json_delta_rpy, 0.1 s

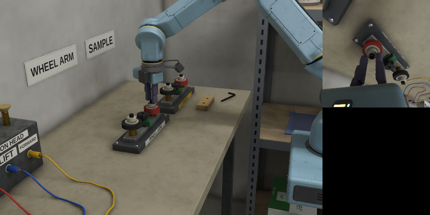R 598 90 942, 0 0 -100, -86 51 0, 21. Camera 191 1119 1337, 33 -87 -36, -94 -34 -3

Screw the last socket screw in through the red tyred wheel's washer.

{"arm": {"position": {"x": -0.3, "y": -2.4, "z": -0.1}, "rotation": {"roll": -0.1, "pitch": 0.0, "yaw": 11.5}}}
